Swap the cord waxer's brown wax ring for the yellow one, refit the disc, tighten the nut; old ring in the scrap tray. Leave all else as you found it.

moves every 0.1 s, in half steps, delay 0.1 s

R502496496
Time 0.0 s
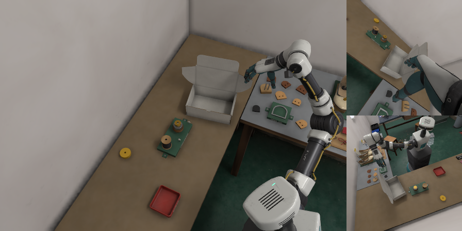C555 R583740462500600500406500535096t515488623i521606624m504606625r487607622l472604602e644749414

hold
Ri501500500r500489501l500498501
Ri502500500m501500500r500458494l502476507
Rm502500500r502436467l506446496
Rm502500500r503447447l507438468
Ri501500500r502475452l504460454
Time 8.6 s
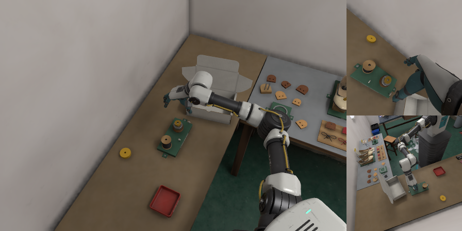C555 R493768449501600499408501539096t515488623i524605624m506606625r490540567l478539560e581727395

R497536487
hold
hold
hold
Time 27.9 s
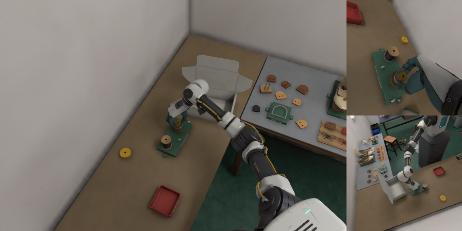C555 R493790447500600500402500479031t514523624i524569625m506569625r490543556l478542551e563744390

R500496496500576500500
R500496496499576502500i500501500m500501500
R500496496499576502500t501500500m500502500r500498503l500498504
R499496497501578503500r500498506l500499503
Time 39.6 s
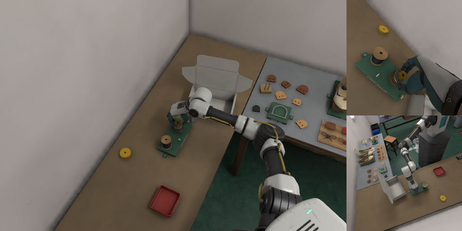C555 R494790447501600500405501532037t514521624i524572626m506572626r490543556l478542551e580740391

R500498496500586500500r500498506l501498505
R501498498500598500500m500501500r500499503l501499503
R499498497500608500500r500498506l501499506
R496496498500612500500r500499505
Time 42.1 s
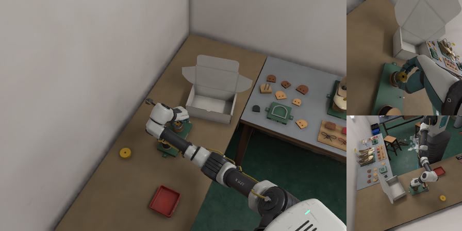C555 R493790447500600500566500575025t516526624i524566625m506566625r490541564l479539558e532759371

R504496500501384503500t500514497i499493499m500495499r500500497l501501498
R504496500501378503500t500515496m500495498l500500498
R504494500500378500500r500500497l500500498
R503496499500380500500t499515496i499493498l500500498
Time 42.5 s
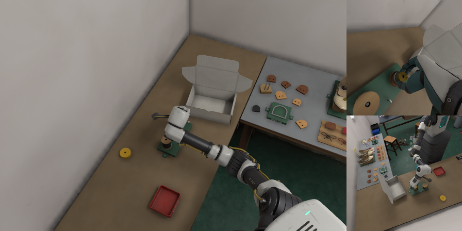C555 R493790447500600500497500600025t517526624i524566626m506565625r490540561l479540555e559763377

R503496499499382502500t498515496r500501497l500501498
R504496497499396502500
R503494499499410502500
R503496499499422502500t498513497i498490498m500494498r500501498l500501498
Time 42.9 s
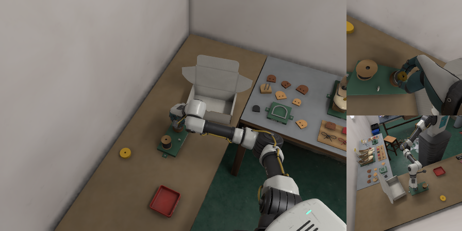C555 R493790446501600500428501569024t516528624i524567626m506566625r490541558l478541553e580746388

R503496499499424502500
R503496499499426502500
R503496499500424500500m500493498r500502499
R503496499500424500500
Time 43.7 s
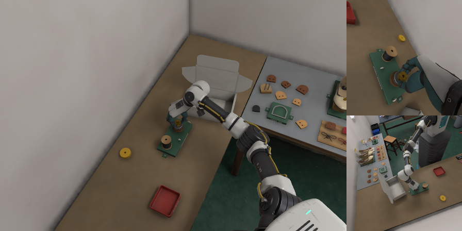C555 R493790447500600501403500476024t515528624i524567626m506566625r490543556l478542551e562743390

hold
hold
hold
R502496496498506499500t500508498i499495499m500497499
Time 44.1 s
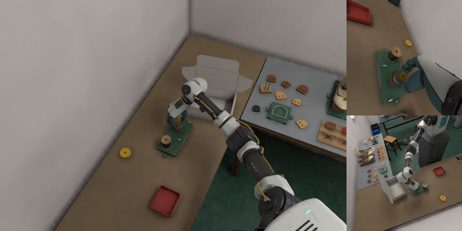C555 R493790447500600501408500462024t515527624i524566626m506566625r490543556l478542551e555742390

R502496496500514500500t500501500i500499500m500499500
R504496497500536500500t500498500i500502500m500502500
R505496498500558500500t500497500i500504500m500504500
R505496498500570500500t500494500i500508500m500507500r500499501l500499501
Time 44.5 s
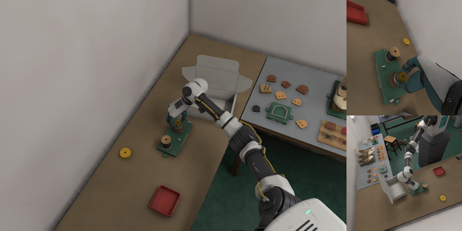C555 R493790447500600500404501471027t515525625i524567626m506567626r490543556l478542551e560743390

R504496497500574500500t500495500i499506499m500507500r500499502
R503496495500576500500t500497500i500503499m500503500r500498506l501498505
R501496494500576500500r500499504l501499504
R500496496499576502500i500499500r500498507l501499506
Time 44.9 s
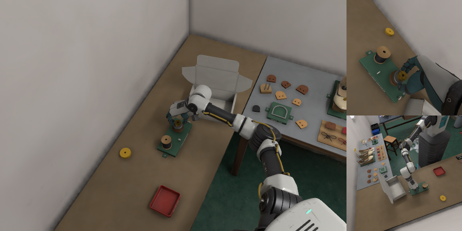C555 R494790447501600500402501519039t515520625i523574625m506574626r490542558l478541552e577741391

R499496497499576502500i500499500
R501498498500580500500r500499504l500499504
R499498497500594500500l500500502
R499498497500608500500r500500501l500500501
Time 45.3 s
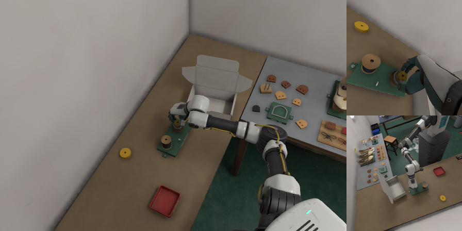C555 R494789447501600500423501564038t515520625i524573625m506573626r490540565l479539558e582743389

R499496497500620500500
R499498497501624498500
R497498496499626497500
R496498494499624497500
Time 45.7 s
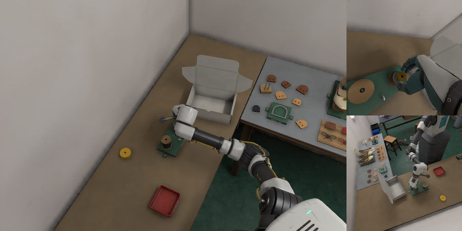C555 R494789447499600500488500599038t515520625i524573625m506573626r490540566l479539559e563762379

R497496492499616497500
R499496493499604497500
R499496493499580497500
R501496494499558497500
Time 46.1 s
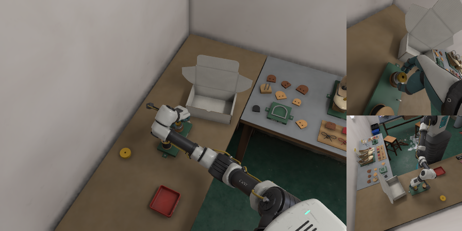C555 R493790447499600500561500579038t515520625i524573625m506573626r490540566l479539559e535761371

R501496494500530500500
R502496496500512500500
hold
hold
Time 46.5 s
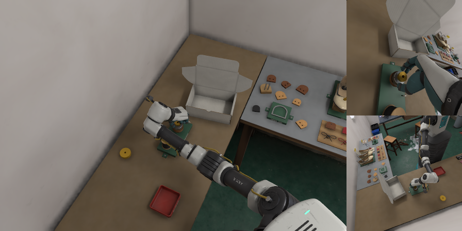C555 R493790447500600500580500560038t515520625i524573625m506573626r490540566l479539559e526755371

hold
R502496496500498500500t500506500i500490500m500490500
R502496496500494500500
R502496496500492500500i500495500m500494500
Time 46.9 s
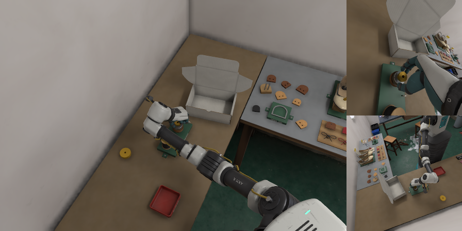C555 R493790447500600500579500561031t515523625i524569626m506569626r490540566l479539559e526755371

R501496498500488500500
R501496498500478500500t501506499i499497499m500497499
R501496498500462500500t501511497i499493498m500494497r500500498l500500498
R503496499499432502500t501513497i499492498m500493497r500500497l501500497
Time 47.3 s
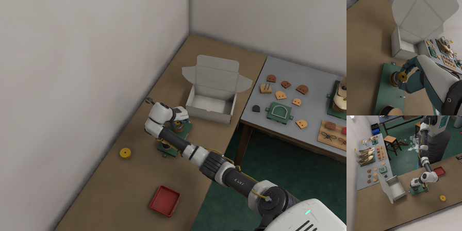C555 R493790447501600500572500569027t515525625i524567626m506566626r490540566l479539559e528757371

R503496499499404502500t500510498i499493499m500495498
R503496499501386503500t500509498r500500497l501501497
R503496499502382501500t500511497r500500497
R504496497502382501500t500513497i499493498l500500498
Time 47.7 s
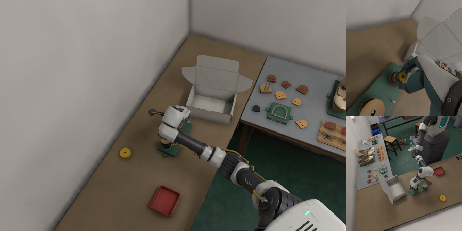C555 R493790447500600500517500599025t516525625i524566626m506565625r491540562l479540556e547764374

R504496497500384500500t500515496i499492498m500495498r500500497l500500498
R504496497499384502500t499514496l500500498
R504496497497388501500m500494498r499501497l500501498
R504496497499400502500i499491497l500501498
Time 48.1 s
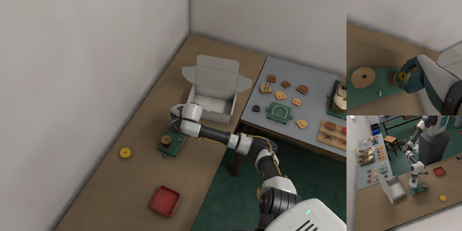C555 R493790447501600501443500582025t516527624i524567626m506565625r491540559l479540553e575754384

R503496499499414502500
R503496499499424502500
R503496499497426501500t499511497m500492497r500501499l500501499
R504494497499424502500
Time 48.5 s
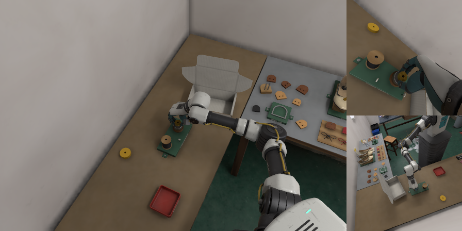C555 R493790447501600501407500537025t515527624i524567625m506566625r490541557l478541552e581740391

R504494497499424502500
R504494497500424500500r500502499
R504494497500424500500
R502494496500436500500
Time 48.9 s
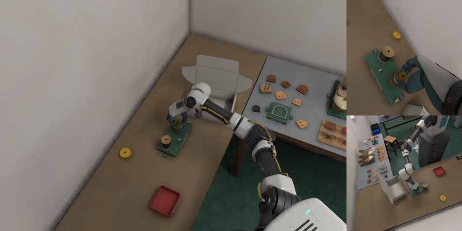C555 R493790447500600501401500488025t515527624i524567625m506566625r490542556l478542551e571743391

R503494495498454499500
R503494495498476499500
R503494495500490500500
hold
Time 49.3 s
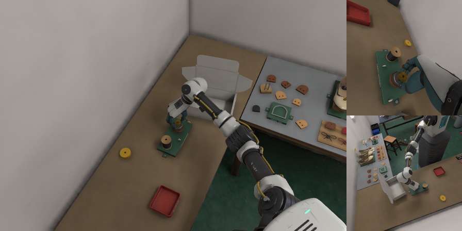C555 R493790447500600500408500462025t515526624i524566625m506565625r490543556l478542551e555742390

hold
hold
R504494496500506500500i499492498m500494498
R504494497500514500500t500505499i500497499m500497499
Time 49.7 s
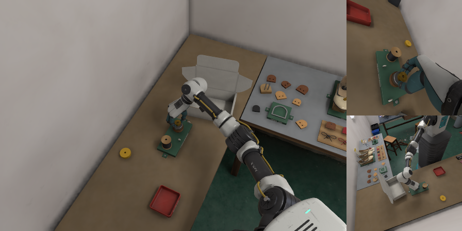C555 R493790447500600500408500462025t514526624i524566625m506565625r490543556l478542551e554742390

R505494498501536498500t500499500i500501500m500501500
R505496498501558498500t500497500i500503500m500502500
R506496496500572500500t500496500i500505500m500504500
R504496497499576502500t500496500m500503500
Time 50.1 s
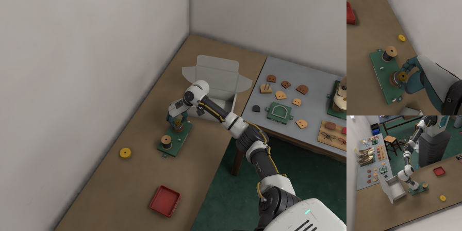C555 R493790447501600500401501487030t514524624i524569625m506569626r490543556l478542551e565743391

R502496496499576502500m500502499
R500496496500576500500
R500496496500576500500m500502500
R498496495500576500500t501500500i499501500r500499502l500500503
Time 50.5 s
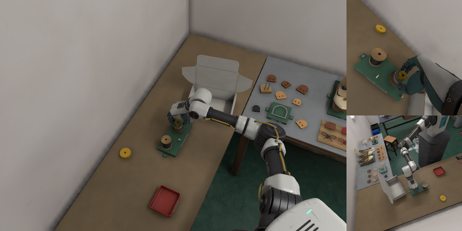C555 R494789447501600500407501537035t514521624i525572625m506571625r490543556l478542551e580740391

R499498497500580500500r500498506l501498505
R499498497500594500500r500498504l501497505
R499498497500608500500r500498507l501498505
R499496497500620500500l500500503
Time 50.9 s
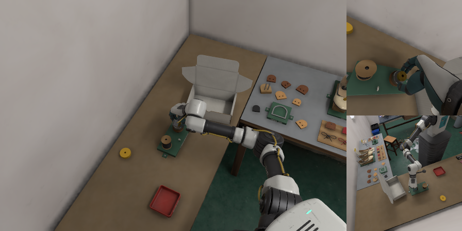C555 R494789447500600500442500581037t515521624i524573625m506572625r490541560l479540556e580747388

R499496497501624498500r500500504l500500502
R498498495499626497500r500500502l500500502
R496498494499624497500
R496496494499612497500r500500501
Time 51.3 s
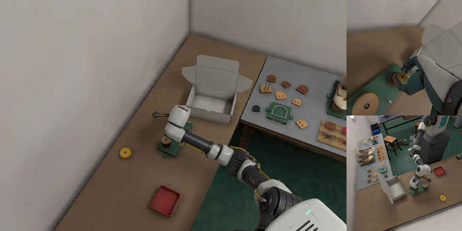C555 R494789447499600500519500598037t515521624i524573625m506572625r490540565l478539559e555764376

R499496493499594497500
R501496494499570497500
R503496495499546497500
R502496496501524498500
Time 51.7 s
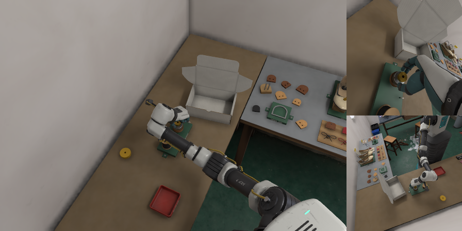C555 R493789447500600500570500571037t515521624i524573625m506572625r490540566l478539560e532759371

hold
R500496496500502500500
hold
hold
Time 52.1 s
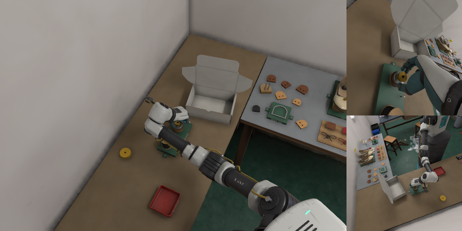C555 R493789447500600500575500566037t515521624i524573625m506572625r490540566l478539560e528757371

R503496499500498500500t500510501i500490500m500495500
R503496499500494500500
R503496499500492500500t500504500i500495500m500495500
R502498496500488500500t500499500m500494500
R502498496500478500500t501506498i500496499m500498499
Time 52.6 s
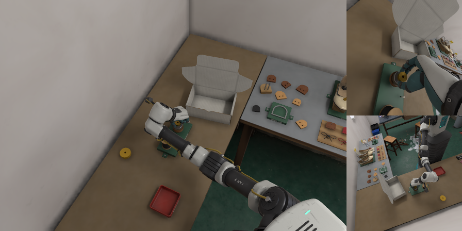C555 R493789447500600500573500568027t515525625i524567626m506568626r490540566l478539560e529757371

R502498496499460502500t501513497i499493498m500497498r500500498l500500498
R503498499499428502500t501517496i499491498m500496498r500500497l501500497
R504496500501400503500t500513497i499492498m500497499
R504496500502382501500t501514497m500497499r500500497l501501497
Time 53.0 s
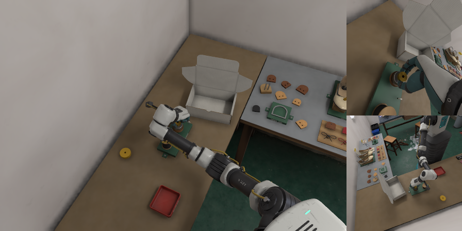C555 R493790447500600499553501585025t515526625i524567625m506566625r490540564l478539558e537762372

R504496500502376501500t501516496i499492498m500496499r500500497
R503496499500374500500t501517496l500500498
R503496499499376502500i499491498r500500497l500500498
R501496498499388502500l500500498
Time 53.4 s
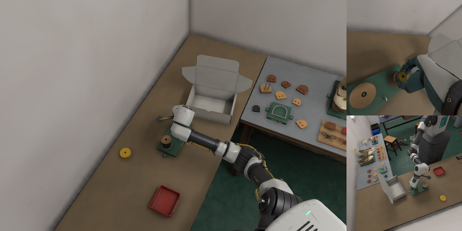C555 R493789447501600500476500597025t516526625i524566626m506566625r490540561l479540555e566760380

R503496499499402502500t499517495r500501497l500501498
R501496498499410502500
R503496499499416502500t499515496i498489497m500494498l500501498
R503496499499422502500t500515496r499501498
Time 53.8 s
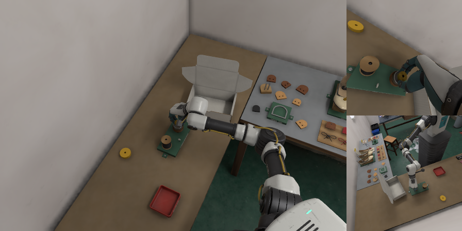C555 R493789447501600500419501559024t515528624i525568626m506567625r490541558l479541553e581743390

R503496499499424502500
R503496499499422502500
R501496498499420502500t501515496r500502499
R501496498500422500500
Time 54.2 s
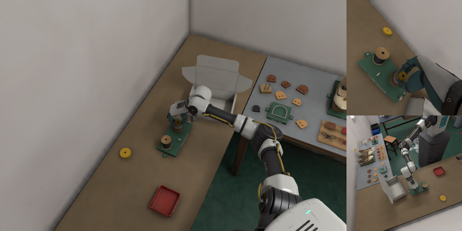C555 R493789447500600500401500511024t514528624i525568626m507567625r490542556l478541551e576741391

R500496496500432500500
R501496494500446500500
R501496494500468500500
hold
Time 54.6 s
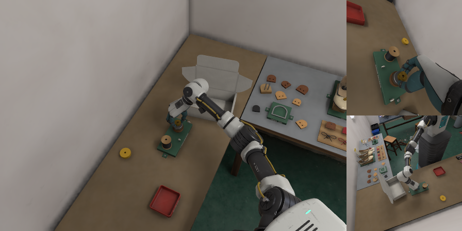C555 R493789447500600500406500466024t515528625i525567626m507567625r490543556l478541551e557743390

hold
R503494495500506500500t501514496i498491497m499495498
R503496495500516500500t501506499i499496499m500498499
R504496497500538500500t501500500i500501500m500501500
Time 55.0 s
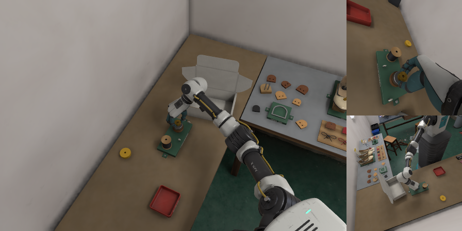C555 R493789447500600500407500462025t514527625i524567626m506566625r490543556l478541551e554742390

R504496497500558500500t501498500i500503500m501503500
R505496498500572500500t501496500i500505500m500504500
R504496496500574500500t501493500i500506500m500506500r500499502l500499502
R502496496500576500500t501495500i500504500m500505500r500498506l500499503
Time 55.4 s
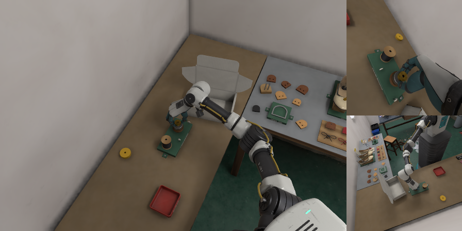C555 R494789447501600500400501494030t514525625i524570626m507570625r490543556l478541551e570743391

R500496496500576500500m500502500r500498504l501497504
R499496497499576502500i499499500r500497504l501499505
R499496497499578502500t500501500r500498504l500500503
R499496497500586500500l500500503
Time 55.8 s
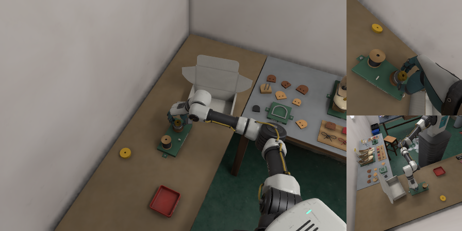C555 R494789447501600500410501543039t515520625i524574626m507574625r490541561l479539555e582740391

R500498496500598500500
R499496497500608500500r500500502l500500502
R499496497500614500500l501500502
R497496496499614497500r500501501
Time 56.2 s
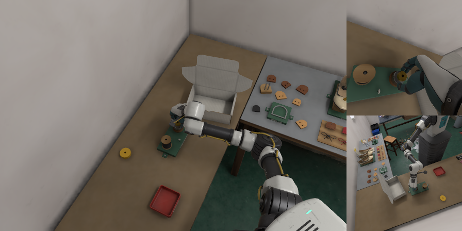C555 R494789447499600500452500588037t515521625i523573626m507573625r490539564l478539558e576753385

R498498495499616497500r500501501
R498498495499616497500
R498498495499616497500
R498498495499606497500
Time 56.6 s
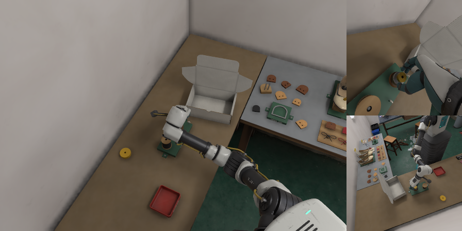C555 R494789447499600500526500597037t515521625i523573626m507573625r490540566l479539560e549764374

R499496493499592497500
R501496494499568497500
R501494494498546499500
R503496495498526499500
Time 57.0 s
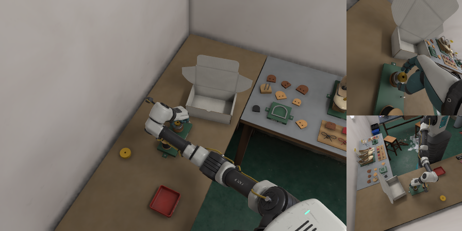C555 R493789447500600500577500563037t515521625i523573626m507573625r490540566l479539560e527756371

hold
R502496496
hold
hold
R501496498500498500500t500506500i500494500m500493500
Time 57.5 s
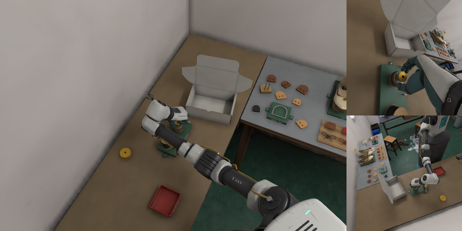C555 R493789447500600500584500554037t515521625i523573626m507573625r490540566l479539560e524752371

R501496498502494501500m500489500
R501496498502492501500t500506500i500494500m500495500
R502496496500488500500t500502500i500494500
R502496496500478500500t500506498i500497499m499498499l500500499
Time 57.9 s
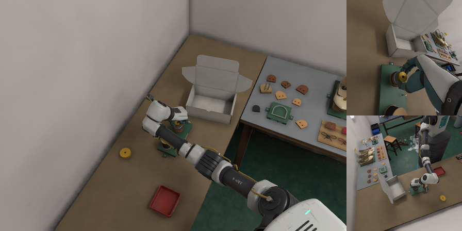C555 R493789447500600500582500557028t515525625i524567626m507567626r490540566l479539560e525753371

R502498496500462500500t500511497i499495498m499494498r500500497l500500497
R504498497500434500500
R503496499499408502500t500511497i499494498r500500497
R504494500501392503500r500500497l501500497
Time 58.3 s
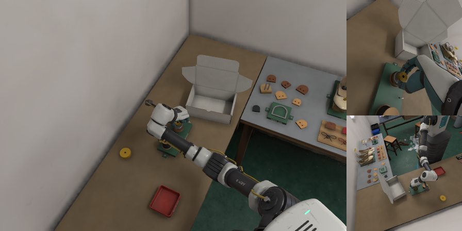C555 R493789447500600500560500580025t516526624i523567625m506567625r490540563l479539557e532759371

R504494500501384503500t500513497i500494499m500494498r500500497
R504494500502380501500t500515497i500493499
R503494499500378500500t499516496r500500497l500500498
R503494499500380500500l500500498
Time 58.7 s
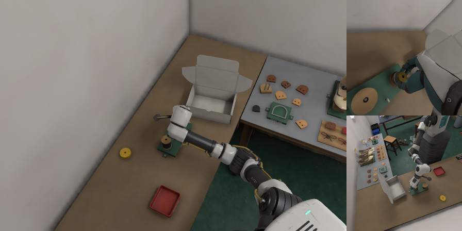C555 R493789447500600500487500599025t516526624i524566626m506565625r490540560l479539555e559763377

R503494499499384502500r500501497l500500498
R503492499501394503500i498492498l500501498
R503492499501410503500
R503492499499420502500
